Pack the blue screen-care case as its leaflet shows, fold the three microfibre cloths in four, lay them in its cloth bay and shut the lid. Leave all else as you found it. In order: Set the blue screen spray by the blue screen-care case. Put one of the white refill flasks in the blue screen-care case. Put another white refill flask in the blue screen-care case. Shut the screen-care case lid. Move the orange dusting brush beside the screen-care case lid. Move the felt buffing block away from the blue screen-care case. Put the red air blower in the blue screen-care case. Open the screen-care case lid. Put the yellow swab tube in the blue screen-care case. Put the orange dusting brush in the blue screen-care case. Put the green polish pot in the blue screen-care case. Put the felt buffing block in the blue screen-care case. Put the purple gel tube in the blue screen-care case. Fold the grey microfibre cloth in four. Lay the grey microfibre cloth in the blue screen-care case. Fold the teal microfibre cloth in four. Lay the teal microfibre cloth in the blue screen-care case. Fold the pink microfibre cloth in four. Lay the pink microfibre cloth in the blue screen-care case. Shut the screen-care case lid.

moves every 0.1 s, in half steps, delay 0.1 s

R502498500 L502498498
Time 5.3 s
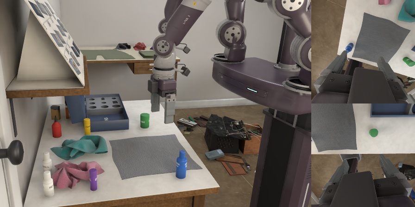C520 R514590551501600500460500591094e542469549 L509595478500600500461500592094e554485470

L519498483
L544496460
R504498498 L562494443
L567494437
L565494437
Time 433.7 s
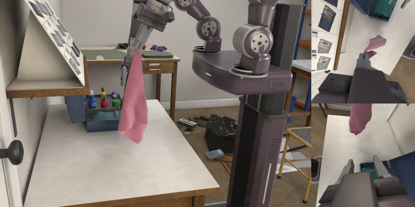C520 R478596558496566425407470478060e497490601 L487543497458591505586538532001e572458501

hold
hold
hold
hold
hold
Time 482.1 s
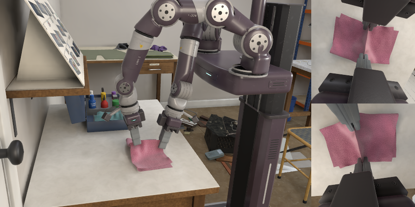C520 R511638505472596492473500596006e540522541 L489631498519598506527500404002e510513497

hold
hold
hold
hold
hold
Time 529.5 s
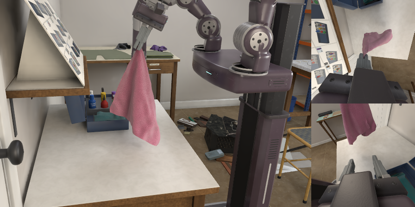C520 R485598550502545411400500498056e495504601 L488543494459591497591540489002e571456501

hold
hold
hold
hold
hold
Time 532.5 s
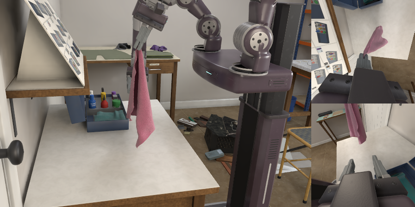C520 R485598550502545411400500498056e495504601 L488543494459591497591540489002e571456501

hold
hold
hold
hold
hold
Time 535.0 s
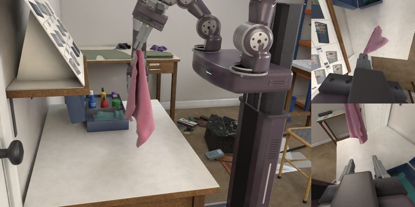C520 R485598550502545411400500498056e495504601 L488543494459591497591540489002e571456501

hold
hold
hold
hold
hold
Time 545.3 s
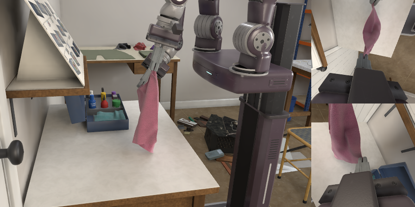C520 R490584521448567447419442506002e532478564 L502558482474596493596527512002e568458499

R516478516518498488500 L519510492501496496500
R516478514518498488500 L519508492501496496500
R514478514516498486500 L519508492501498496500
R516480516516496486500 L519510492501498496500
R516480518518496486500 L519510492501496494500
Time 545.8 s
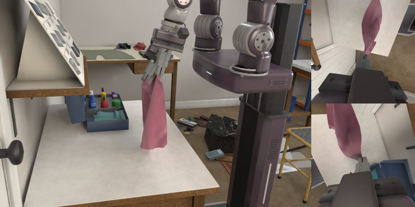C520 R494579525458580457412452497002e538469570 L506560479477597493596523515002e568458498

R516480518518496486500 L521510493501496494500
R514480516516498486500 L519508492501496496500
R514480514516498486500 L519508492501496496500
R516480514516496486500 L519508492501496496500
R516480516516496486500 L519510490501496496500
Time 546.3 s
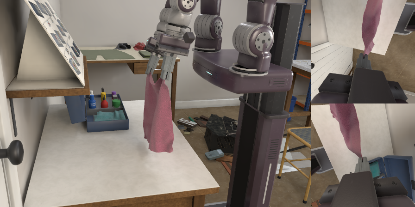C520 R498574530469590469407464488002e542464575 L511563477482598493596519518002e568458497

R518480517516496486500 L519510490501496496500
R516480516516496486500 L519510492501496496500
R516480516516496486500 L519508492501496496500
R514482516516496486500 L519508492501496496500
R511488510 L512504498501498496500
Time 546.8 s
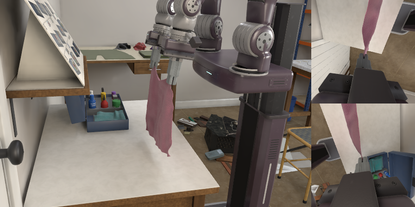C520 R502568534482597482404479480002e545461578 L516566474485599494596516521002e568459496

hold
hold
R500498502500500498500
hold
hold
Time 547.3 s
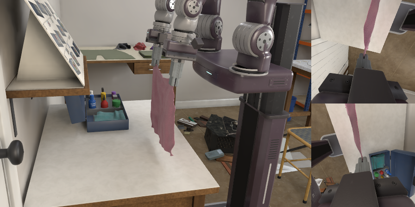C520 R503567535486598486404483478002e545460578 L517567474487599494596514522002e568459496

hold
hold
hold
hold
hold
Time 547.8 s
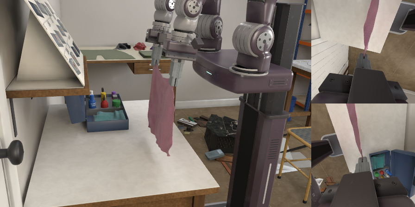C520 R503567535487598486404484478002e545460578 L517567474487599494596514522002e568459496

hold
hold
hold
hold
hold
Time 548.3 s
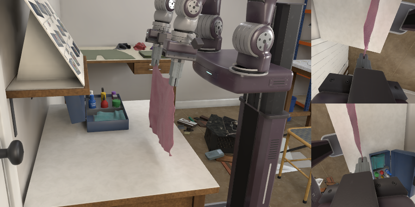C520 R503567535487598486404484478002e545460578 L517567474487599494596514522002e568459496

hold
hold
hold
hold
hold
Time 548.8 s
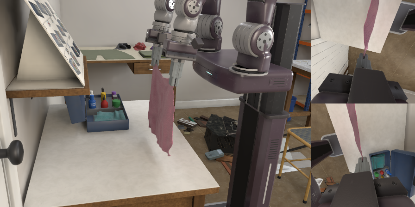C520 R503567535487598486404484478002e545460578 L517567474487599494596514522002e568459496

hold
hold
hold
hold
R508510503502500498500 L508510501
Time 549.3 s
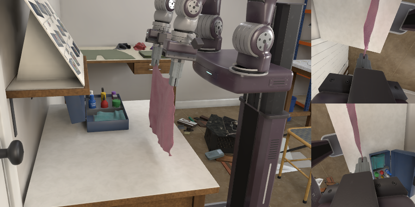C520 R503567535487598486404484478002e545460578 L517567474487599494596514522002e568459496

R515522506 L516522500502500498500
R517528508503500496500 L518528500
R515528508503500496500 L516526500501500496500
R509526507503500496500 L510524501
R501524504502500498500 L504524501
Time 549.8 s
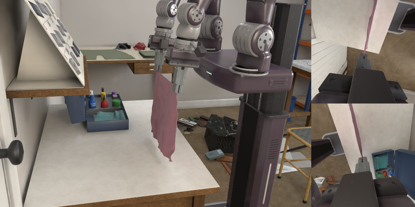C520 R506573536489599488403486478002e543462575 L520573474489599495597512522002e565460494

R486522500 L488522496
R474522497 L474522495
R465522493500500502500 L465522491500500502500
R461522493499500504500 L461522491499500504500
R461520493499500504500 L461520491
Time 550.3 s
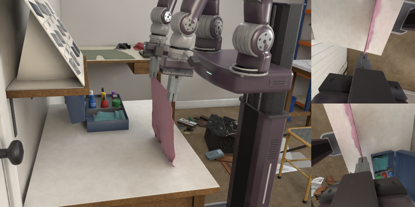C520 R500579535489599489403487478002e537466571 L515579472488599495597512522002e557464491

R463520493499500504500 L461520493497500504500
R462522495 L463522493
R460526495499500504500 L463526493499498504500
R461528493 L463528491499500504500
R463530493499500504500 L463528491
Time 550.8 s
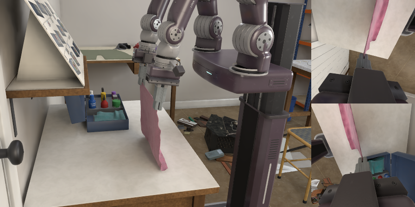C520 R489586533486598488404484478002e528472566 L504586470486599494596515523002e547469487

R465530493 L463530491497500504500
R465530493 L465530493
R463530493499500504500 L465528493499500504500
R462530495 L463528491499500504500
R463530493497500504500 L463530491
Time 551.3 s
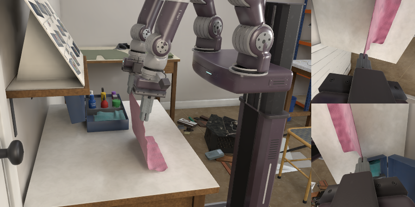C520 R479595530484598488404482478002e520479562 L494595467484598494596517522002e537477484

R463530493 L465530491499500504500
R465530493499500504500 L465530491
R467530494499500504500 L467530494497498504500
R468530496499500504500 L471530494
R470530496497500504500 L473530494499500504500
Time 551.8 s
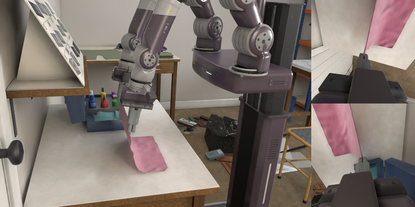C520 R469603528482598487404480478002e512488559 L484603465482598493595520522002e529486482

R470532496497500506500 L471532494499500504500
R471532494 L471532494
R471532494499500504500 L473532494497500504500
R470530496497500506500 L473532492
R470530496 L473530492
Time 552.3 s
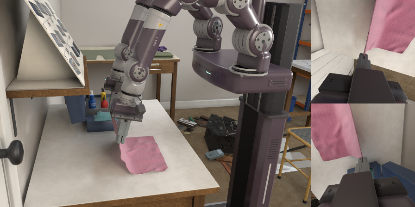C520 R461613526479597485405476479002e506498557 L476613463479597492595522522002e522496480

R472532496499502504500 L471530494499500504500
R470532496499502504500 L471530494
R473530494497500506500 L475530493
R482516498 L484518496
R496504501
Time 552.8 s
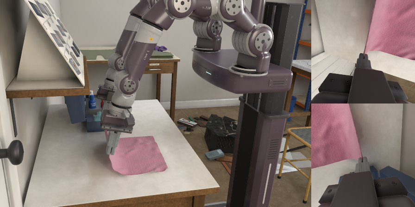C520 R453621524476596484406473479002e501508555 L468621461478597492595523522002e517506479

R502496502
hold
hold
hold
hold
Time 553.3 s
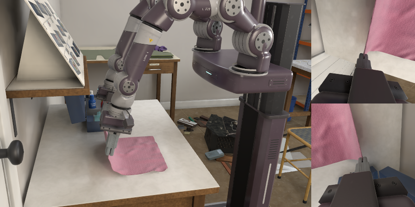C520 R453621524475596483406472480002e501509555 L468621461477597492595524522002e516507478

hold
hold
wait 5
R513504506500500502500 L516502504497500504500
R527508510497500504500 L527508510497500506500
R535510513497500506500 L535510513497500506500
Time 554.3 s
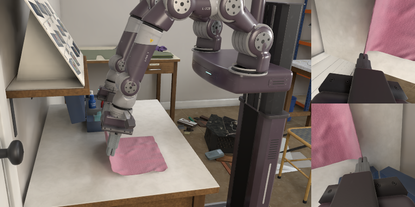C520 R455622524475595483406472480002e501509555 L470622462476597491594525521002e517506479

R535510513497500506500 L535510511497500506500
R537510513495500505500 L535508511499498506500
R537508511496500503500 L537508511499498504500
R539506511496500503500 L539506511497500504500
R541504511496500503500 L541504509497500506500
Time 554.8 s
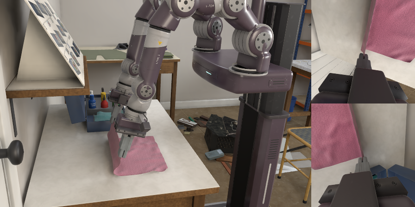C520 R464625527471593480408467481002e504507555 L478625465471595490593530522002e519505479

R541504511495500505500 L541502509497500506500
R539504509495500505500 L539504509497500504500
R537508509496500503500 L537508509497500504500
R535510509496500503500 L535510509497500504500
R533514510496498503500 L533512508497500504500
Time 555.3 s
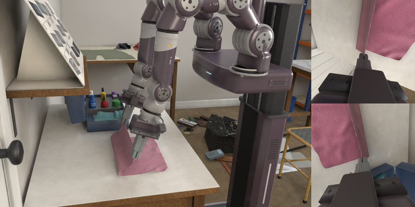C520 R474627529467591475409463483002e507506554 L489627467467594488592534521002e522505479

R533516510496498503500 L533514508
R533516510496500503500 L531516508497500504500
R531514508496500503500 L533516508497498504500
R531514508 L533514508497498504500
R529514508498500502500 L529512508497500504500
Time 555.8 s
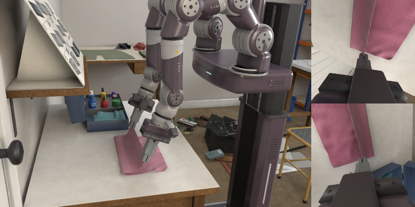C520 R482631531465589472410459483002e509510553 L497631469465593486590537520002e522508479

R527514508496500501500 L527514508
R525512507 L525512507
R523512507 L525510507500500502500
R523510507498500502500 L523510507
R525512507 L524512505498500502500
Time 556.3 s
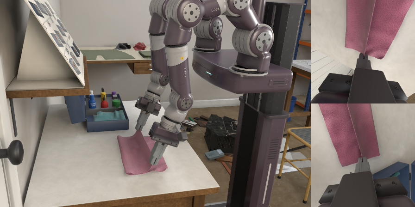C520 R489635533464588470410458484002e510514551 L503635470463592486590539520002e523512478

R523510507498498500500 L522510505498500502500
R513506506498498500500 L516506504
Re487506488
R502500502e487504488 Le502502500
hold
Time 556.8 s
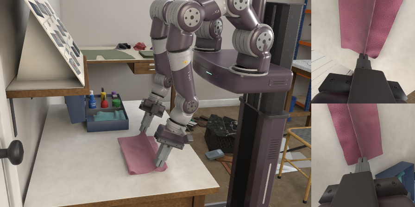C520 R492637534464588468411458484002e510517550 L507637471463592485590540519002e523515477

hold
hold
hold
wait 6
R508500503 L508502503
R516504504 L516506504498500502500
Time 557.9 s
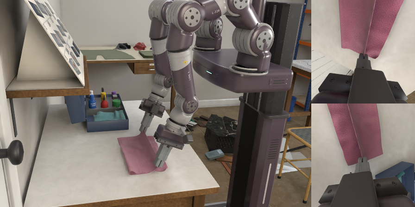C520 R492637534464588468411458484002e509517549 L507637471463592485590540520002e523515478

R519506507498500500500 L522506505497500504500
R517506506 L521506507
R517506506 L521506507
R520508505 L520508505498498502500
R520508505498500500500 L520508505
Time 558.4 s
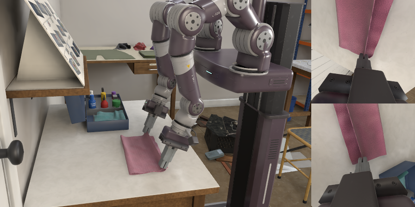C520 R496638535465588468410458484002e511519548 L512639472461591484589541519002e524518477

R516506504498500500514 L519506507498500502514
R509500505
R506496503 L506496503500500502514
R508494503 L508494503
R514496504500500500504 L514494504
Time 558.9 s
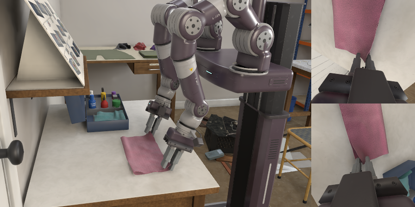C520 R499640536465588467410458485016e512521547 L515640473460590483588543519018e524521477

R520492505 L522492505
R525488507500500500504 L525488507500500500506
R529478508 L527478508
R527468508500500498512 L525470507500500498512
R514458504505500491500 L514458504501500494500
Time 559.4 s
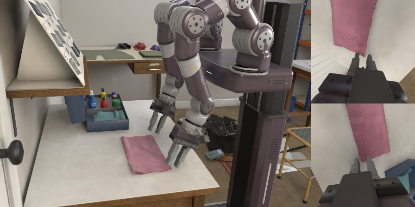C520 R504637537465588467410458485024e515518545 L520637474460590483588543519024e526519476

R498452500513498481503 L498450500503500490500
R488446498517498478500 L488446498506500483500
R484444498519500480500 L484446498509500477505
R486450498521500481500 L486450498511500475500
R490458499518500482500 L490456499511500477500
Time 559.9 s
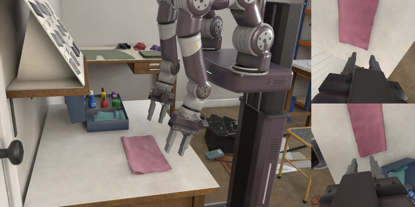C520 R504623536479595479405475480039e517497550 L519624474473596488593529521041e529498478

R494474499511500489500 L494474499508500485500
L498490502
R500498502502500498500
hold
hold
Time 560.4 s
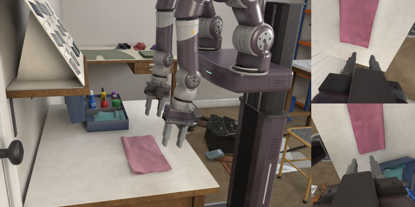C520 R503619536486598486404483478039e517493551 L518619474482598492596519522041e530493479

hold
hold
L502498502
hold
hold
hold
L502498502
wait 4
R501500494501512496503 L491500505499510494500
R500502486501524490505 L481502506499522490503
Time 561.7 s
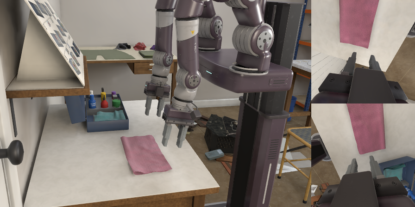C520 R503619536486598486404484479039e517493551 L518619474482598492596519521041e530493479

R498502482504530488500 L475502505502526488500
R498502482504530488500 L475502507502526488500
R502502482504530488500 L477502507501526490500
R500500482505530491503 L475502507503526490503
R500500482505530491500 L477502507504526488500
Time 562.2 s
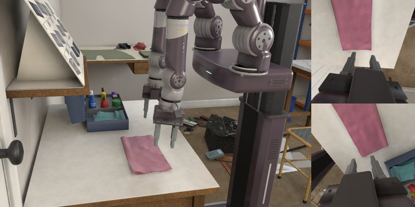C520 R502620531493600493400494506047e517494548 L512620475491600496600509498047e527494481

R500502482505530491500 L477502505502526488500
R500502482507530491500 L477502505503526490500
R498502482507530493503 L477502507503526490503
R500502484507530493500 L475502507503526490500
R500502482507530495500 L477502507503526490500
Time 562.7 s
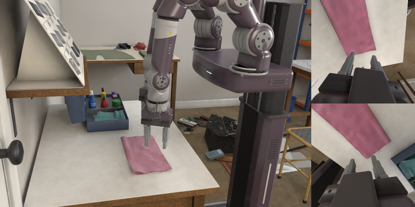C520 R502621526500600500406500533050e517497544 L505621476501600500597499474050e522497482

R502504482502528498500 L478504515505526493500
R507506481497526504500 L481506522504528497500
R509508481493526505500 L482506526504528499500
R509508481493526507503 L484506526504528499503
R506508483495526507500 L482506526504528497500
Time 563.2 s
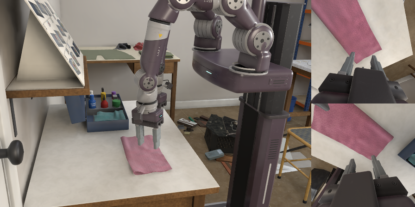C520 R503622521499600500417500556050e518500541 L499623481507600503587495451050e518500485

R506508483495526505504 L480508526504530497500
R507508481493526505500 L480508526504530499500
R507508481493526507500 L482506526504528499500
R508508483495526507500 L482506526504528499500
R508508483495526505500 L484506526504528497503
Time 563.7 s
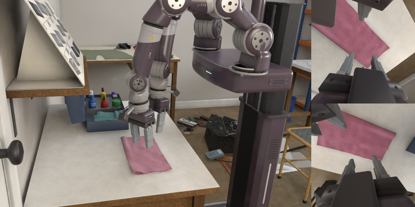C520 R504625515493600497433498574054e522502538 L494626487511599504571495429053e515504489

R509508481495526505500 L483506524504528497500
R507508481493526507503 L481506524504528497500
R506508483493528507500 L483506524506530499500
R508506483495528505500 L482506526506530499500
R508506483495526505500 L482506526504528497500
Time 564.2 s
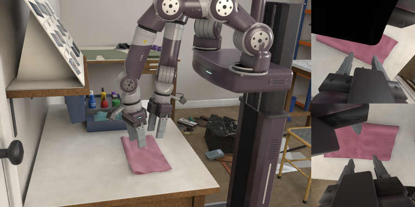C520 R505628510486599495453498588057e527506537 L489628493515599505549497413056e512509493

R508508483495526507500 L480506526504528497503
R506508483495526507500 L483508524504528499500
R506510485495524505500 L485510522504526499500
R505526491496516503500 L490522515502518498500
R504542497 L497538506
